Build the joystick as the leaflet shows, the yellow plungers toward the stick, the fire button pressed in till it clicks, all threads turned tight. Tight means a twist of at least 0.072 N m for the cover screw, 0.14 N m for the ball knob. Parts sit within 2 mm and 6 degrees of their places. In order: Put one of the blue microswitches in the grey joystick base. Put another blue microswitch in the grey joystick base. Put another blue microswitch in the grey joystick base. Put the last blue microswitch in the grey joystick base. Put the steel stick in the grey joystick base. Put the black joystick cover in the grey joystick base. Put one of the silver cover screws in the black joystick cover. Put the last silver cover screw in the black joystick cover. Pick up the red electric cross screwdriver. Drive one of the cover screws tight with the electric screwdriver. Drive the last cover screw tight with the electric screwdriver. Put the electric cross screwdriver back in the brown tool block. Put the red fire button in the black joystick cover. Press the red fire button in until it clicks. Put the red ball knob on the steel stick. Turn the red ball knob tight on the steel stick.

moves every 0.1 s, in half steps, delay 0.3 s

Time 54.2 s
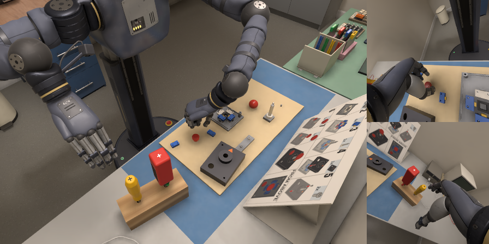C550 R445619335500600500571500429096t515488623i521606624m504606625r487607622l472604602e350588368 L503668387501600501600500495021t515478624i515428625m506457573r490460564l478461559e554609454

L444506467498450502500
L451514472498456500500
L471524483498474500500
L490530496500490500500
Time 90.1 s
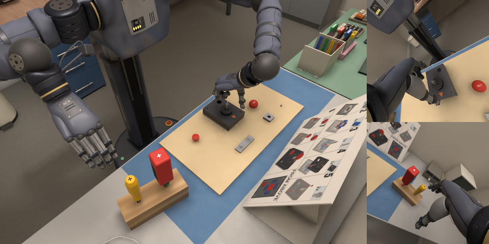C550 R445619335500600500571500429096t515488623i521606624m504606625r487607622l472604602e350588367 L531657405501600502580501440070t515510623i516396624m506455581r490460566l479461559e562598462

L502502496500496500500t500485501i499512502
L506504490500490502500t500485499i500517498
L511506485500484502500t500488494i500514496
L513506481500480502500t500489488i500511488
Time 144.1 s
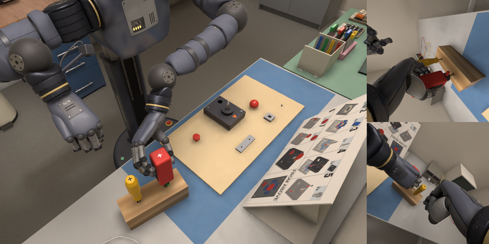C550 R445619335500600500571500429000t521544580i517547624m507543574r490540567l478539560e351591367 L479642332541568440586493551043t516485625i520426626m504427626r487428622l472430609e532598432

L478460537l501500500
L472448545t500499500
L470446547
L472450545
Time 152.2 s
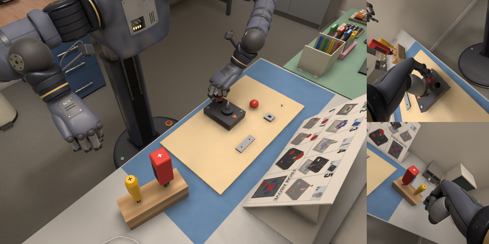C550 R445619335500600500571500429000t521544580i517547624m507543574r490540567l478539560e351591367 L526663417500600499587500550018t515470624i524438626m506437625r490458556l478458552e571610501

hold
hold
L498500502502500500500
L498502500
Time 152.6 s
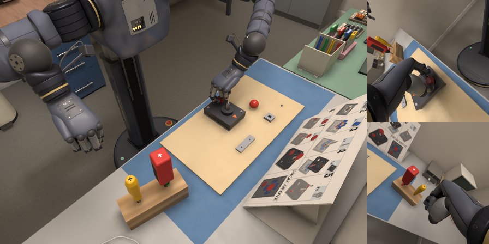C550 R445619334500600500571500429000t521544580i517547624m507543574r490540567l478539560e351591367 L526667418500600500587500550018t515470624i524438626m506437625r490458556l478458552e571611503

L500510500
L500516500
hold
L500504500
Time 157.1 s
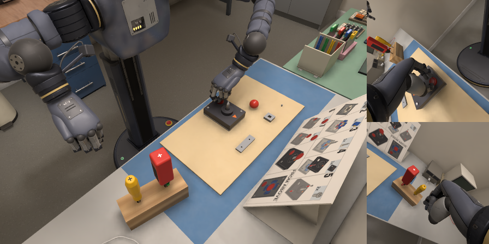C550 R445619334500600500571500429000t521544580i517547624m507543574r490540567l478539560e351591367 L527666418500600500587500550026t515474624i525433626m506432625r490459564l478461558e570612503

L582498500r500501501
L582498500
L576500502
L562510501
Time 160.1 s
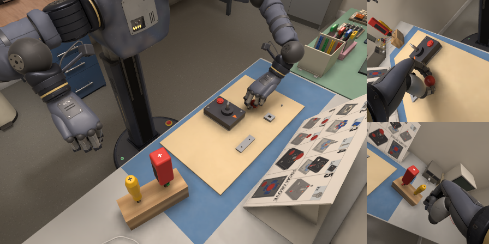C550 R445619335500600500571500429000t521544580i517547624m507543574r490540567l478539560e351591367 L559677419500600500587500550029t515477625i524433626m506432626r490460566l478461560e570614504

Lt501488497m500505498
L498488500500496500500t501489498i499505499r500500497
L494470500500490500500m500506499r500500497l501500498
L486460495500476500500i499506498m500506498r500500497l501500498
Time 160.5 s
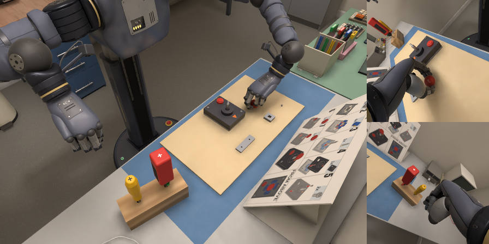C550 R445619335500600500571500429000t521544580i517547624m507543574r490540567l478539560e351591367 L559677419500600500587500550028t515476624i524434625m506433625r490460565l479461559e570614504

L478466491500458500500r500500497l500500498
L473470487500448500500t501488497r500500497l500500498
L471472487500444500500l500500498
L469474486500442500500t501487497r500499498l500499498e503478520
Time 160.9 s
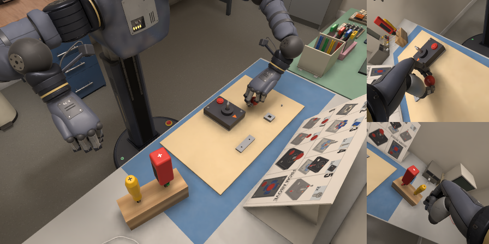C550 R445619335500600500571500429000t521544580i517547624m507543574r490540567l478539560e351591367 L558673419500600500583500555027t515475624i524434626m506432625r490460562l479461556e570611507

L469476486500442500500t501486497m499507498l500499498e503478514
L469474486500442500500t501485497i499507499r499499498e504480508
L469474486500442502500r499499499l500499499
L471476487500442502500i499507498l500499499
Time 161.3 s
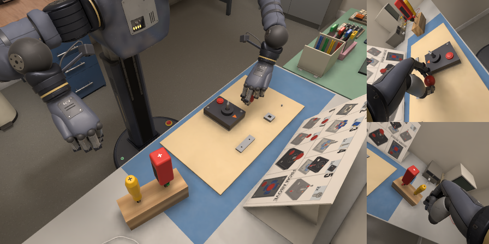C550 R445619335500600500571500429000t521544580i517547624m507543574r490540567l478539560e351591367 L551665415501600500551500586027t515475624i524434625m507433625r491460559l479460553e571607513

L471476487500442500500r500498499
L469474484500440500500
L471474485500440500500
L471474485500442500500
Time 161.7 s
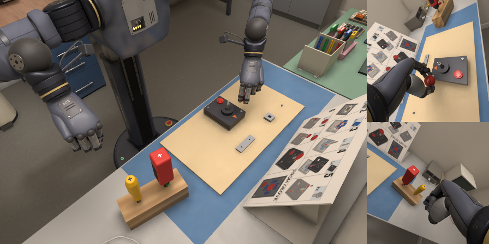C550 R445619335500600500571500429000t521544580i517547624m507543574r490540567l478539560e351591367 L545660412500600500509500600026t515475625i524434626m506433625r490459557l478459552e571605512

L471474485500442500500
L471478487500444500500
L471482487500446500500
L478498491500458500500e485508435
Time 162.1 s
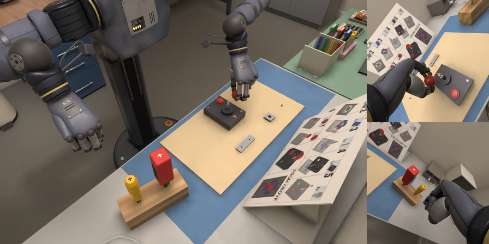C550 R445619335500600500571500429000t521544580i517547624m507543574r490540567l478539560e351591367 L538654409500600500465500594026t515475625i524434625m506433625r490458556l478459551e571608502

L488520495502478500500e488510463
L496524498502492500500e493510486
L500514502
hold
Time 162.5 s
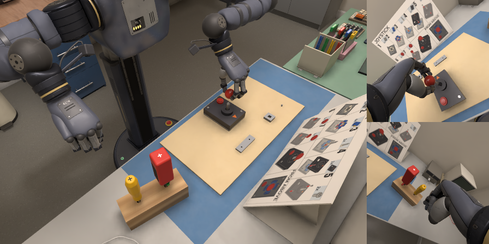C550 R445619335500600500571500429000t521544580i517547624m507543574r490540567l478539560e351591367 L532651406500600499432500574026t515475625i524434625m506433625r490458556l478459551e569610486

hold
hold
L500500498500500498500
L500502498
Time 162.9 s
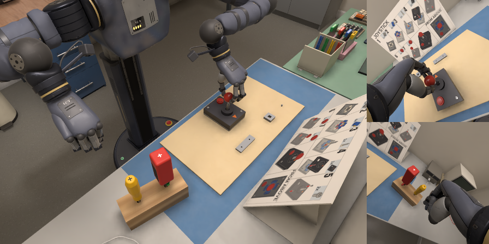C550 R445619335500600500571500429000t521544580i517547624m507543574r490540567l478539560e351591367 L532654406500600500430500571026t515475625i524434625m506433625r490458556l478459551e568612484

L500506498
L500512500
L500514500
L500512500
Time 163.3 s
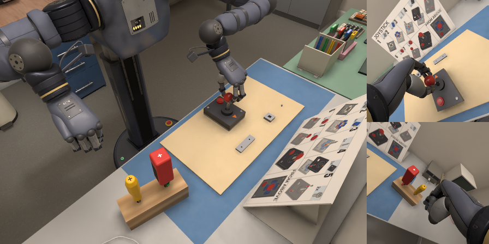C550 R445619335500600500571500429000t521544580i517547624m507543574r490540567l478539560e351591367 L531654406501600500430500571026t515475625i524434625m506433625r490458556l478459551e568612484

hold
hold
hold
L500504500500534500500
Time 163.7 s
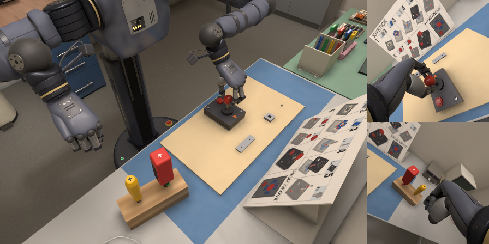C550 R445619335500600500571500429000t521544580i517547624m507543574r490540567l478539560e351591367 L532657405501600500430500571026t515475625i524434625m506433625r490458556l478459551e568613484

L500504500500572502500
L502504502500592502500e522466577
L502504502500600500500
L502504502500594500500e512458545
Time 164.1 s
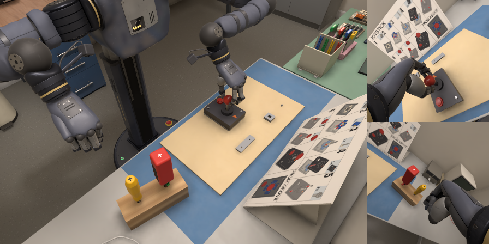C550 R445619334500600500571500429000t521544580i517547624m507543574r490540567l478539560e351591367 L531657405501600500437500578026t515475625i524434625m506433625r490458556l478459551e568613487

L500504500498584502500
L500502500498578502500
L502502500500576502500t499486496m501507498r500499499
L502504500500576502500
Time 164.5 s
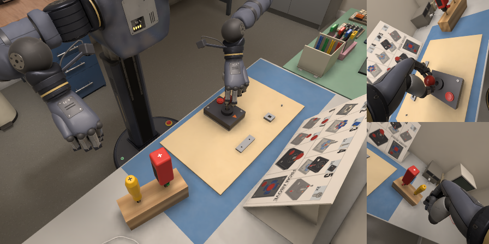C550 R445619335500600500571500429000t521544580i517547624m507543574r490540567l478539560e351591367 L531657406501600500503499600026t516475625i524434625m506433625r490458556l478459551e572604500

L500502498500578502500
L500502500500584500500e494504454
L500502500500592500500
L500502500500600500500
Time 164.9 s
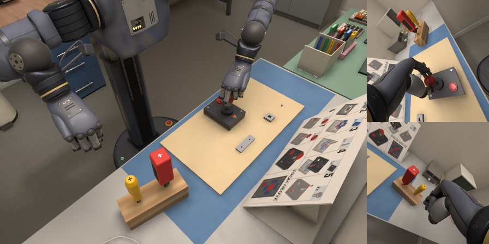C550 R445619335500600500571500429000t521544580i517547624m507543574r490540567l478539560e351591367 L532657406500600500558500582026t515475624i524434625m506433625r490457556l478459551e572602499

L500502500502606502500
L500502500502610500500e469498402
L500502500500612500500
L500502498500612500500e459488408
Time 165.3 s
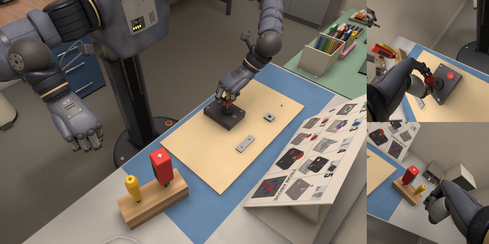C550 R445619335500600500571500429000t521544580i517547624m507543574r490540567l478539560e351591367 L532657406501600499596500526026t515475624i524434625m507433625r490457556l478459551e570604486

L498502498500610500500e458472416
L500502500502602498500e462446428
L502502500502590498500e467452444
L502502500500560498500
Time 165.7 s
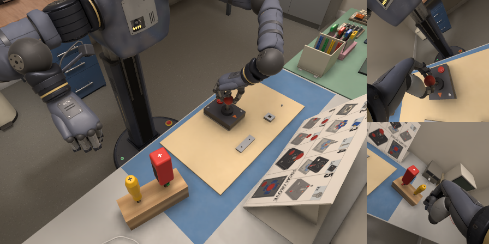C550 R445619335500600500571500429000t521544580i517547624m507543574r490540567l478539560e351591367 L532657406499600499584500446026t515475624i524434625m507433625r490457556l478459551e563603465

L500500500500524500500
L500502500500506500500
L502502500
Lt500487497m500506498
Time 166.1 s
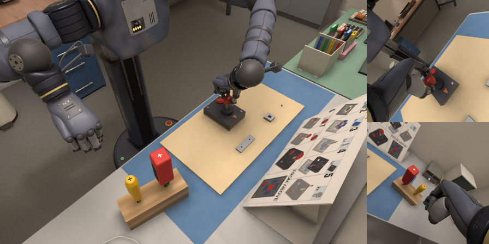C550 R445619335500600500571500429000t521544580i517547624m507543574r490540567l478539560e351591367 L531657406499600500538500407026t515475624i524434625m507433625r490457556l478459551e557595454

Lt500494499i499503499m500503499
L500502498498498498500t500501500i500499500m500499500
L500500498496494498500t500502500i500498500m500498500e504490506
L500500500494488498500t500503500i500497500m500497500
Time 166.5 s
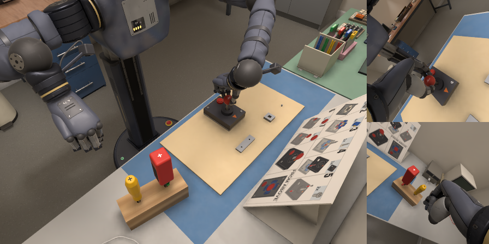C550 R445619335500600500571500429000t521544580i517547624m507543574r490540567l478539560e351591367 L532657406499600500532500405026t515475624i524434625m507433625r490457556l478459551e556595454

L500500502492466496500t500503500i500497500m500497500e517478521
L498500504488438493500m500498500
L498496502486416491500t500501500
L498498504489402489500i500499500m500499500r500501502l500501501
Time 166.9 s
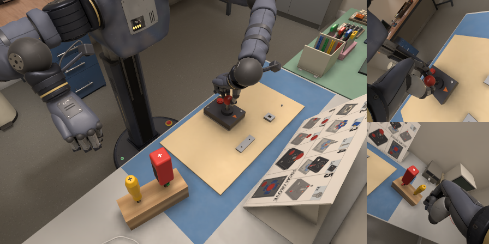C550 R445619335500600500571500429000t521544580i517547624m507543574r490540567l478539560e351590367 L532657405501600498537497407031t515477624i524432625m507430625r490457556l478459551e557593455

L498498502493396490500
L496498500495394490500e527486561
L496498496497394488500t500499500i500499500r500500503l500500502
L496498496499394488500r500501504l501501505
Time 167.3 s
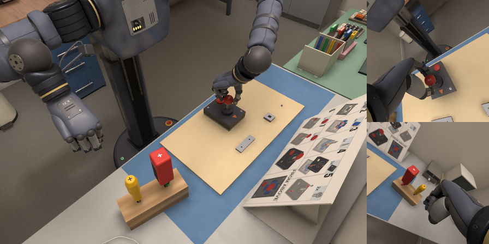C550 R445619335500600500571500429000t521544580i517547624m507543574r490540567l478539560e351591367 L532657406512599493582486445035t515479624i524430625m507428626r490457556l478459551e564592466

L498500496502396492500l500500504e510466535
L500500496502398492500r500503504l500500502
L500498494504400492500r500502504l500500502
L500498494506402496500
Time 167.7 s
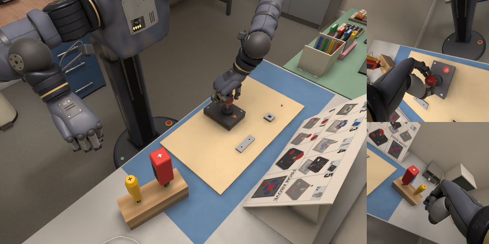C550 R445619335500600500571500429000t521544580i517547624m507543574r490540567l478539560e351591367 L531657405523597505595477522035t515479624i524429625m507428626r490458560l478460554e569588478

L502500496506402496500e492462494
L504500498506400496500r500499501l500500502
L506500498506398498500r500499501e489466485
L506500498508396500500
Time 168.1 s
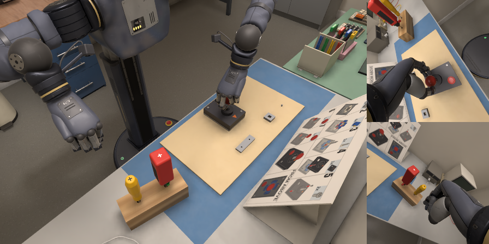C550 R445619335500600500571500429000t521544580i517547624m507543574r490540567l478539560e351591367 L531656405516596524552471580035t515478624i524428625m507428626r490461564l478460557e569579480

L508498498508394502500l501501501
L508500500506392502500e487486477
L508500502506392504500e487486477
L506498504506394504500e491492482
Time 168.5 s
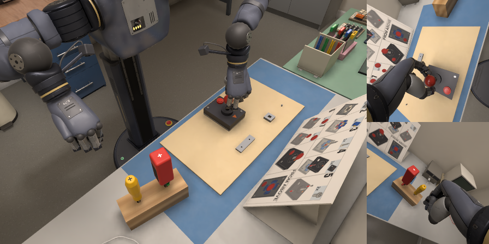C550 R445619335500600500571500429000t521544580i517547624m507543574r490540567l478539560e351591367 L532656405493594534481466592035t515478624i524428625m507428626r490460566l478460559e567572477

L506498506504394506500
L504500508502394506500e495496490
L502502508502394506500e495496490
L502500508500394506500e496502492
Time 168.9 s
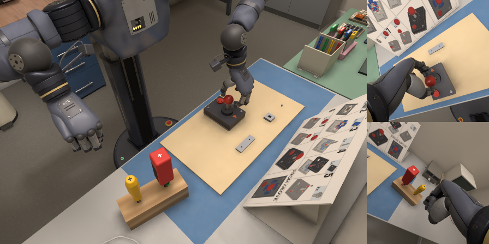C550 R445619335500600500571500429000t521544580i517547624m507543574r490540567l478539560e351591367 L532656405466592521422460548035t515478624i524428625m507428626r490460566l479461560e565570473

L499500510500398506500e500502498
L498500508498408506500e500502498
L498500506498430504500
L498500504500464502500
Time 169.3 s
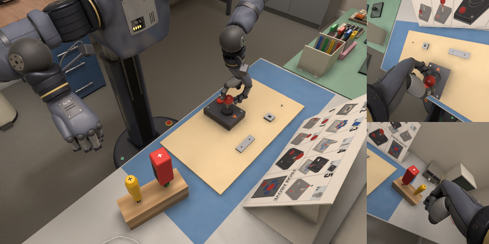C550 R445619335500600500571500429000t521544580i517547624m507543574r490540567l478539560e351591367 L532656406458590488413456476035t515478624i524428625m507428626r490460566l479461560e564570471

hold
hold
L502500500500502500500t500498500i499502500m500503500
L502500500498504500500t500495500i499505500m500506500
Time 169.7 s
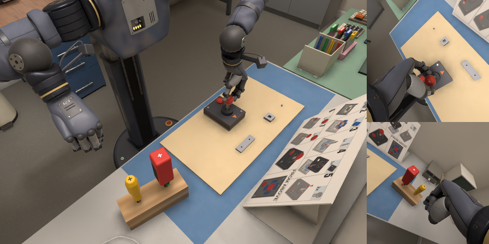C550 R445619335500600500571500429000t521544580i517547624m507543574r490540567l478539560e351591367 L532656406467588467438453437035t515478624i524428625m507428626r490460566l479461560e564570471

hold
L500500500500504500500t500495500i500504500m500506500
L500500500500508498500t500499500i501500500m500502499
L500500500500516498500t500493498i500502499m499503498r500500499l500500499
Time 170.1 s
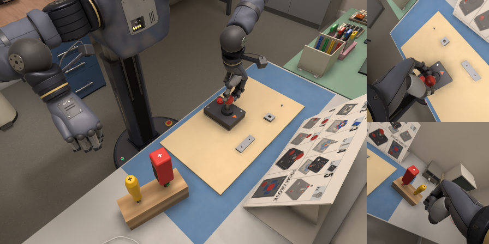C550 R445619335500600500571500429000t521544580i517547624m507543574r490540567l478539560e351591367 L532656406466588467437453438031t515477624i524430625m507430626r490460566l479461560e564571471

L502500496500542500500t501487497i499504499m499505498r500500497l500500497
L504500494500572502500t500484496i499506498m500507497l501500497
L504500492500594500500t500486497r500500497e504502508
L502500490500606500500i499507498m500509497r500500497l501499497e502500506
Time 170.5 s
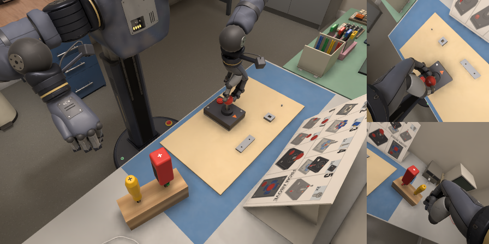C550 R445619335500600500571500429000t521544580i517547624m507543574r490540567l478539560e351591367 L532656406465589470432454443029t516476625i524432625m507432626r490460566l479461560e564570471

L501500488500612500500i499506499e504504506
L497500490500612500500r500500497e504508504
L494500492498612500500t499486496r499500497l500500498e504512502
L494500492498612500500e502512498
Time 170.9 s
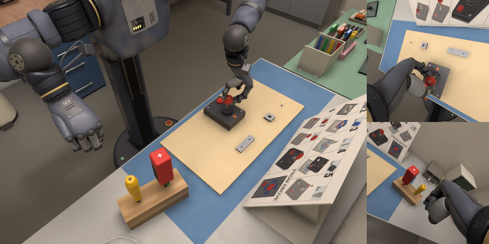C550 R445619335500600500571500429000t521544580i517547624m507543574r490540567l478539560e351591367 L533656405453588498412453497026t516474624i524433625m506432625r491460562l479461556e565571473

L492500494498612500500m500508497r500499497l500500498e502512498
L490500496500612500500e500514494
L490500498500612500500e500514494
L490500501498612500500r499499499l500499499e500516494
